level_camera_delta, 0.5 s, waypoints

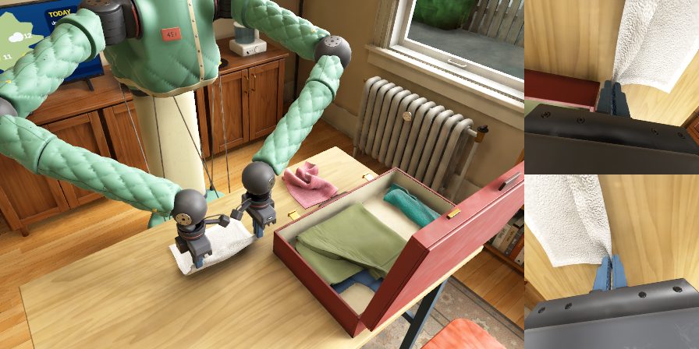R -170 846 662, 0 100 1, 55 1 -83, 5. L -5 846 772, 0 100 0, -55 0 83, 4. Base. Camera 939, 0 63 78, 100 -1 0

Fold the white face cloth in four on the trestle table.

R500500499500500500502 L501500499500500500497 B500500500
